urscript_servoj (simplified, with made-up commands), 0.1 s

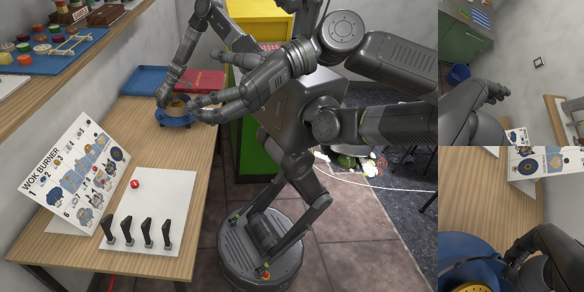R joints -16 116 -42 103 62 6 15, 309 -582 129, 3 -34 -94, 90 42 -13, 0, tips 15 42 124, 23 53 125, 6 52 125, -10 43 56, -22 42 51. L joints 17 124 31 125 -80 50 -28, 379 215 684, 68 -72 -16, -63 -68 37, 96, tips 15 12 123, 21 -106 124, 4 -106 125, -13 -107 122, -28 -104 102. Torso joints 381. Base. Camera 527 593 901, -30 -67 -68, -91 42 -1
right: servoj([-0.2860, 2.0331, -0.7417, 1.7904, 1.0907, 0.1099, 0.2535])
right: rq_move(255)
right: set_thumb([0.015, 0.042, 0.124])
right: set_index([0.023, 0.053, 0.125])
right: set_middle([0.006, 0.052, 0.125])
right: set_ring([-0.010, 0.043, 0.056])
right: set_little([-0.022, 0.042, 0.051])
left: servoj([0.2981, 2.1721, 0.5446, 2.1735, -1.3934, 0.8686, -0.4950])
left: rq_move(0)
left: set_thumb([0.015, 0.012, 0.123])
left: set_index([0.021, -0.106, 0.124])
left: set_middle([0.004, -0.106, 0.125])
left: set_ring([-0.013, -0.107, 0.122])
left: set_little([-0.028, -0.104, 0.102])
set_torso([0.381])
set_base([0.000, 0.000, 0.0000])

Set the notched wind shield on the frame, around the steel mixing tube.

right: servoj([-0.3742, 2.0759, -0.7043, 1.7762, 1.0783, 0.1531, 0.2865])
right: set_thumb([0.020, 0.086, 0.094])
right: set_index([0.019, 0.032, 0.114])
right: set_middle([0.004, 0.030, 0.110])
right: set_ring([-0.010, 0.042, 0.056])
